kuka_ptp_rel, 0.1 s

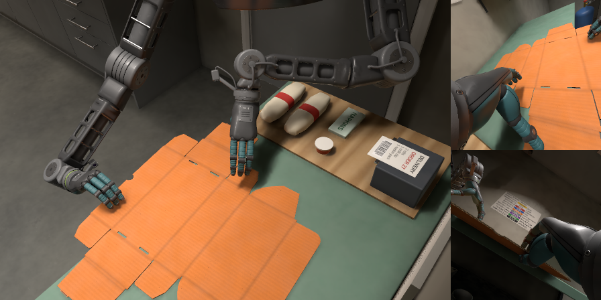R joints 20 28 18 35 124 -98 -114, 517 -416 827, 54 76 -37, 20 31 93, 15, tips 15 32 124, 21 62 125, 4 61 125, -12 63 122. L joints 47 11 -81 108 12 -91 86, 408 -113 867, -1 -14 -99, -100 4 0, 96, tips 15 30 112, 21 -124 113, 4 -124 114, -13 -124 110. Torso joints 354. Base. Camera 1075 -77 1608, -67 -6 -74, 0 100 -8

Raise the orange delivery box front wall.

R: PTP_REL {A1 0.73, A2 -0.33, A3 -0.30, A4 -0.42, A5 -0.36, A6 0.38, A7 -0.16}
R: GRIP(15.0)
L: PTP_REL {A1 0.02, A2 -0.08, A3 0.01, A4 -0.10, A5 0.00, A6 0.03, A7 -0.01}
